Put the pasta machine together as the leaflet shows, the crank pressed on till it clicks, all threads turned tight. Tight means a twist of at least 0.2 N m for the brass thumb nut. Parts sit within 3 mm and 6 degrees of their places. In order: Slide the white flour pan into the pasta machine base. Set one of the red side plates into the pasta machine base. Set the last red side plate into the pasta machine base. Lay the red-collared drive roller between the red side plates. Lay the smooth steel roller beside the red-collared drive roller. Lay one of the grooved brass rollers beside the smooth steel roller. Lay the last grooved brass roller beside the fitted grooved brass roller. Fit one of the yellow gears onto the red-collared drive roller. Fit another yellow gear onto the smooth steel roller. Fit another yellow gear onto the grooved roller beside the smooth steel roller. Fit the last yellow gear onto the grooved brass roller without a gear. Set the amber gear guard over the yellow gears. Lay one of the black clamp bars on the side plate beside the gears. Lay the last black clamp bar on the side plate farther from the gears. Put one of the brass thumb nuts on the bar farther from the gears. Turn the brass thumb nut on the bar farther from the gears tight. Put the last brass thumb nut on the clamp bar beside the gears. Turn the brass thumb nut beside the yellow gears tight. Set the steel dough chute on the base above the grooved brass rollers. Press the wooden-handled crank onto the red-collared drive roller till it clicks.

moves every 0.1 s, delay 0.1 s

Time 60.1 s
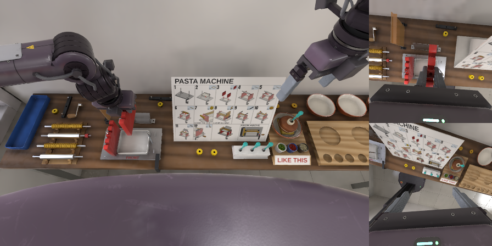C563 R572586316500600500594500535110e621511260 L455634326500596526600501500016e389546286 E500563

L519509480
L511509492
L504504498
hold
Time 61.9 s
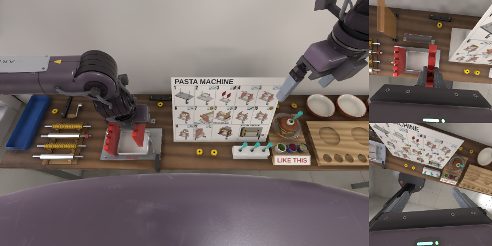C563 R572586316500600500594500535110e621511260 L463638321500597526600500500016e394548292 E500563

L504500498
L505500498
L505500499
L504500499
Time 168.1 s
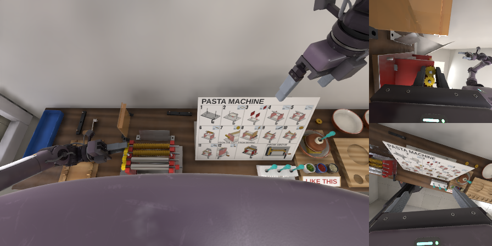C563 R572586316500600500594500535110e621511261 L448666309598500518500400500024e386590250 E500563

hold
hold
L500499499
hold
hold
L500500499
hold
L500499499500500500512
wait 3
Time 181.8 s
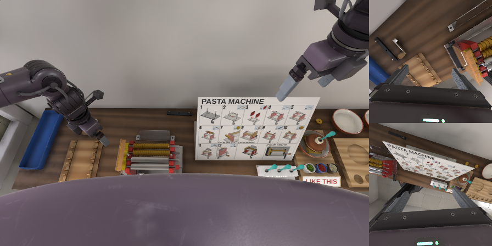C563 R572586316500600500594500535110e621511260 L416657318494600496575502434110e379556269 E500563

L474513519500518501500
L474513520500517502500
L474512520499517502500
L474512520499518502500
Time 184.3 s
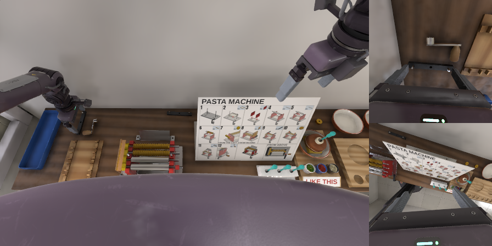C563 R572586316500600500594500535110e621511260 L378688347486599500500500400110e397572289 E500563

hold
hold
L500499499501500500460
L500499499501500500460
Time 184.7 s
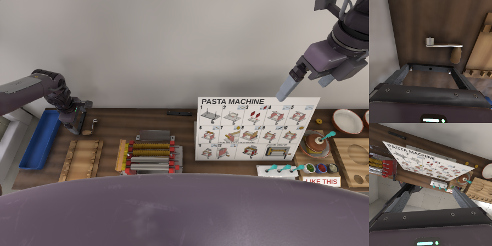C563 R572586316500600500594500535110e621511260 L378689347486599500500500400110e397573289 E500563

L501499498500500500460
hold
L500498499500500500460
L500498499500500500490
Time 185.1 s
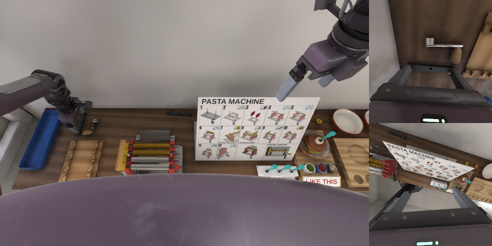C563 R572586316500600500594500535110e621511260 L378689347486599500500500400100e397573289 E500563

L501497498500500500490
L501491498500500500490
L502483497
L512480492
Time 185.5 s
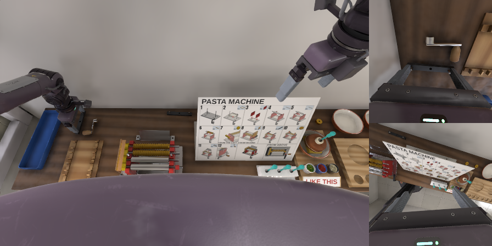C563 R572586316500600500594500535110e621511260 L378685346486599500500500400100e395570287 E500563

L521479485
L530478480e484482488
L537477476
L540477474
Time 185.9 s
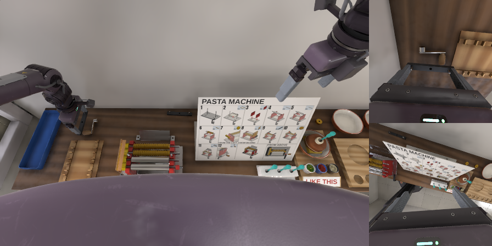C563 R572586316500600500594500535110e621511260 L390676339486599501500501400100e386562280 E500563

L539477475
L539478475
L539478475
L539477475
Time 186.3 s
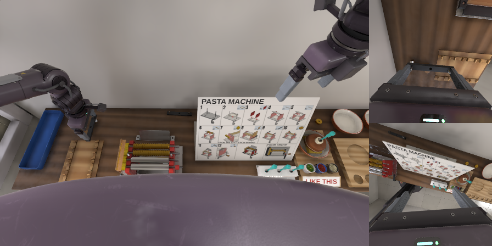C563 R572586316500600500594500535110e621511260 L408666328486599501500501400100e382559275 E500563

L539478475
L539478475
L539478475e504494509
L539478475e507491514
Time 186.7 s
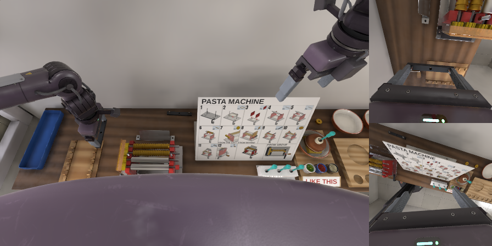C563 R572586316500600500594500535110e621511260 L425656318486599501500501400100e382557276 E500563

L539477475e511485520
L539477475e515480525
Re499500502 L538478474e520476528
Re499499502 L539478474e525472530
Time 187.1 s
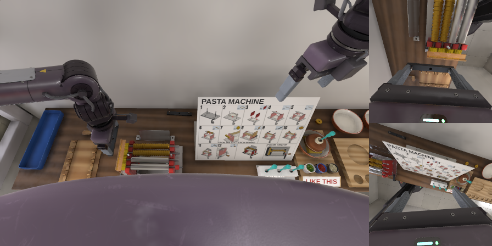C563 R572586316500600500594500535110e621511260 L442646307486599501500501400100e388548285 E500563

L537481476e531469531
L528500480e530482527
L518519486e523502520
L507524493
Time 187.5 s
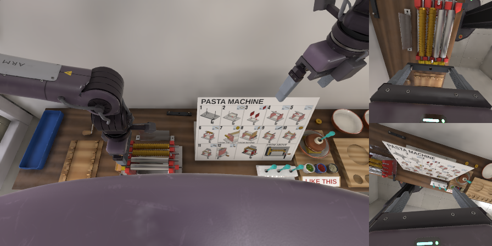C563 R571586316500600500594500535110e620511261 L454646299486599501500501400100e400542297 E500563

L497521498
L495512499
hold
hold
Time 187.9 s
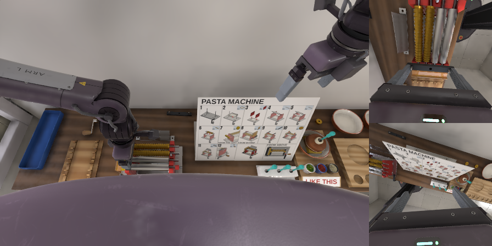C563 R572586316500600500594500535110e621511260 L454652298486599500500500400100e401545298 E500563

hold
hold
hold
L499500500
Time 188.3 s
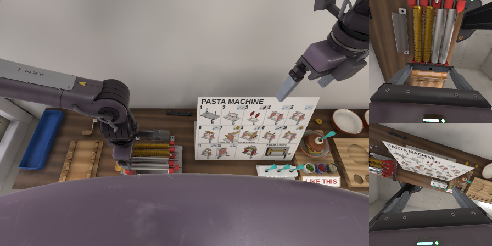C563 R572586316500600500594500535110e620511260 L454652298486599500500500400100e401545298 E500563

hold
hold
hold
hold
L498500499500500499500
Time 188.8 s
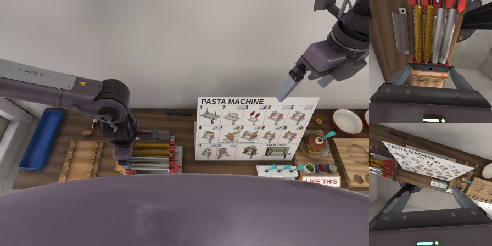C563 R572586316500600500594500535110e621511260 L454652298486599500500500400100e401545298 E500563

L496501499
L494501499
L494501499500500499500
L494501499
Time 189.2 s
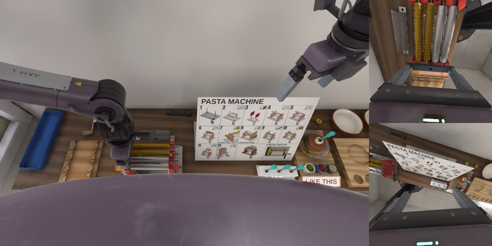C563 R572586316500600500594500535110e621511260 L452652298487599500500500400100e399545296 E500563

L495501499500500499500
L495501499
L495501499
L497503499
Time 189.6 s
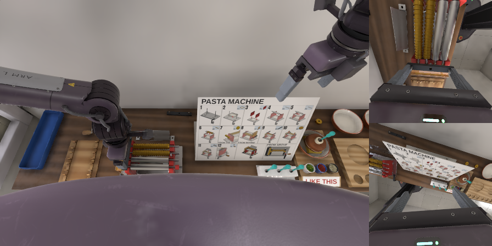C563 R572586316500600500594500535110e621511260 L450653299488599500500500400100e396546293 E500563

L499504499
L500505499
L500505499
L500504499
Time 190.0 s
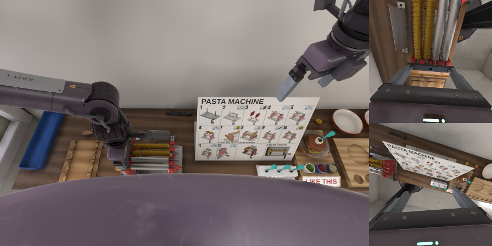C563 R572586316500600500594500535110e621511260 L450656299488599500500500400100e396547294 E500563

L500504499
L499505499
L499505499e497508499
L498503500e495509496
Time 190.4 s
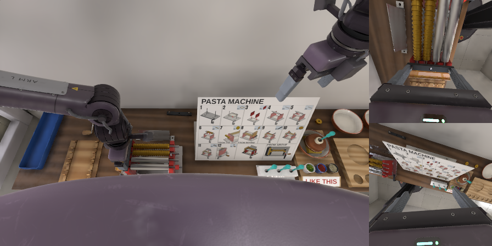C563 R572586316500600500594500535110e621511260 L450658298488599500500500400100e396549293 E500563

L498501501e495507496
L499500501e498502500
L502501499501500500500
L503501498
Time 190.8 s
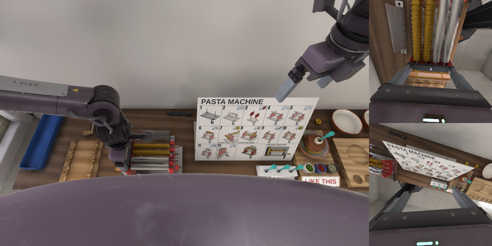C563 R572586316500600500594500535110e621511261 L450659299489599500500500400100e395551293 E500563

L500500498
L498500497
L496500497
L498500498
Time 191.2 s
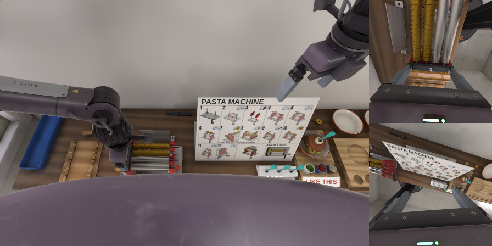C563 R572586316500600500594500535110e621511260 L450659298489599501500501400100e394551292 E500563

L500501500
L500502500
L500503500
L500503499
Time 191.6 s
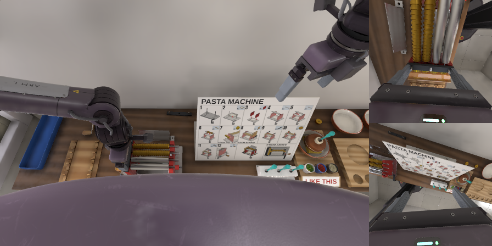C563 R572586316500600500594500535110e621511260 L450660298489599500500500400100e395552293 E500563

L500502499
hold
hold
hold
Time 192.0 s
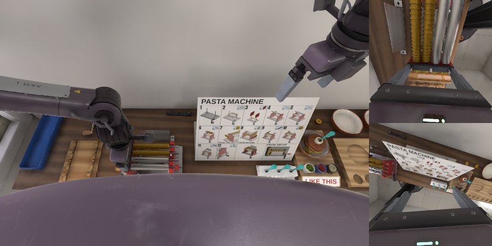C563 R572586316500600500594500535110e621511261 L450660299488599500500500400100e395552293 E500563

hold
L499502499
L497502499
hold
L497501499501498500500
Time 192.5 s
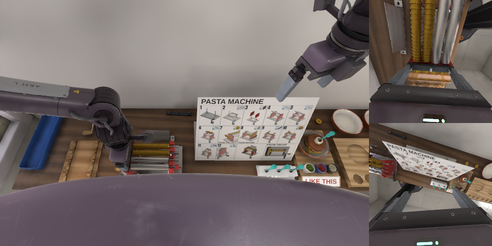C563 R572586316500600500594500535110e620511261 L449660299489599500500500400100e394552293 E500563

hold
L497502499500498500500
hold
L497501499501501500500
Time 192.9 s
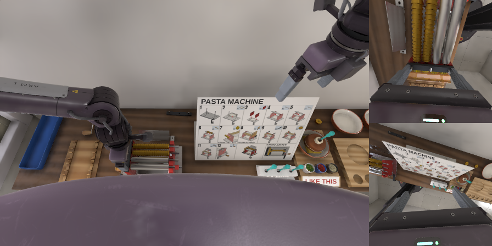C563 R572586316500600500594500535110e620511261 L449660299489599499503500400100e394552292 E500563

L497501499501503500500
L497502499500503501500
L497502499500503501500
hold
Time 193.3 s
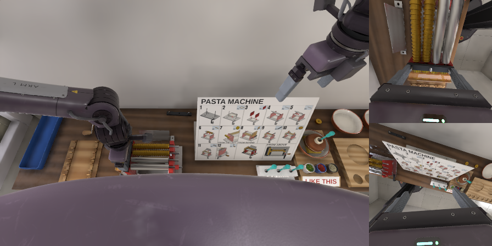C563 R571586316500600500594500535110e620511261 L449660299489599500498500400100e394552292 E500563

hold
L497501499501499500500
L498501499501498500500
L499501499
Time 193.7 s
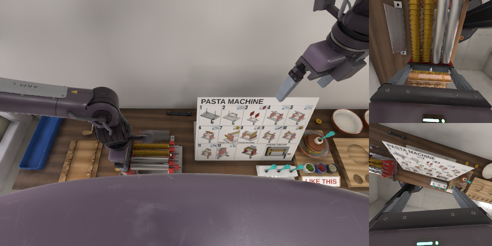C563 R572586316500600500594500535110e620511261 L449660299489599500499500400100e394552292 E500563

L500501499
L500502499
hold
hold
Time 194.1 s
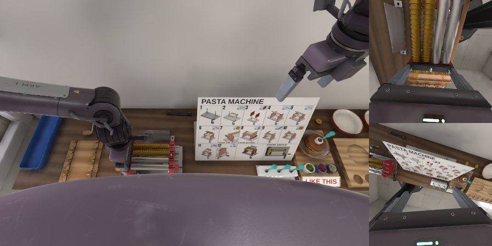C563 R572586316500600500594500535110e621511261 L450660299489599500500500400100e395552293 E500563

hold
L500500499
L501499499
L502499499
L502500499500499500500
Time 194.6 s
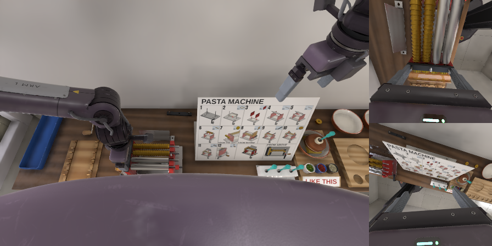C563 R572586316500600500594500535110e621511260 L450660298489599501500500400100e395552293 E500563

hold
L502501499
L501501499500501499500
hold
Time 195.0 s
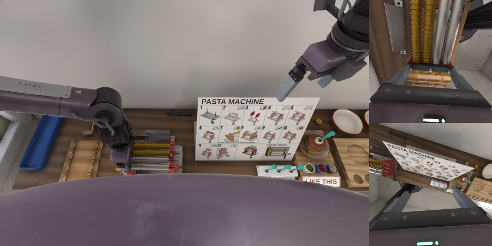C563 R572586316500600500594500535110e621511260 L450660298489599500500500400100e396553293 E500563

L501500499
L500500499
hold
L500500499
hold
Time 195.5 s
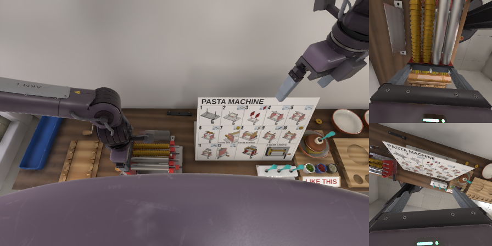C563 R572586316500600500594500535110e621511260 L450661298489599500500500400100e395553293 E500563

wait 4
L500500498
hold
hold
hold
L500499499500500500510
hold
hold
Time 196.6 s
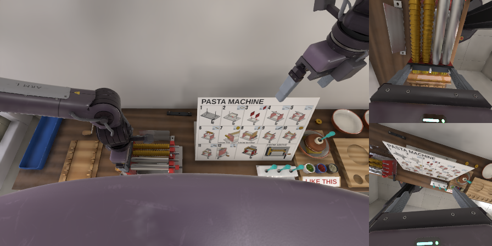C563 R572586316500600500594500535110e621511260 L450661298489599500500500400100e395553293 E500563

hold
hold
hold
L499495499
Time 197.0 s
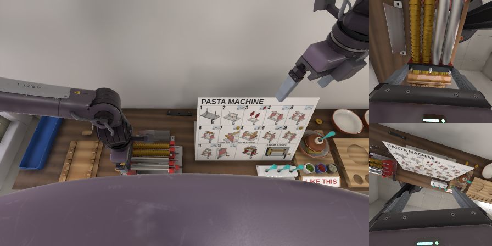C563 R572586316500600500594500535110e621511260 L450661298489599500500500400110e395553293 E500563

L499486499
L503482502501497500500
L508485509501493499500e505490506
L514490517502490498500
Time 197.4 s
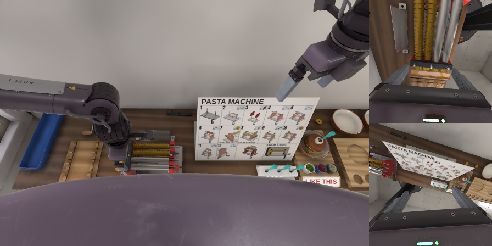C563 R572586316500600500594500535110e621511260 L452654301490599501505501400110e395549293 E500563

L519496523503486498500
L523500527503484497500
L523502527503483496500
L522501527503483497500
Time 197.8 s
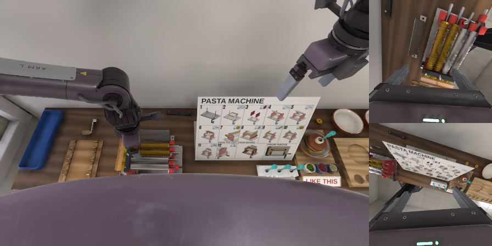C563 R572585316500600500594500535110e620510260 L461653312494600503528505404110e401549298 E500563

L522500527503484497500
L522501527503484496500
L522501527503483496500
L522500527503483497500e520504511
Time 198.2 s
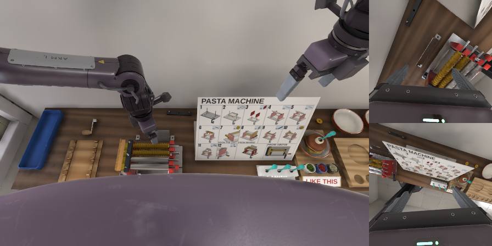C563 R572585316500600500594500535110e620510260 L470654323497600505549506413110e407551302 E500563

L522500527504484497500e522502511
L522501527504484497500
L521501527503483497500
L521500527503483496500
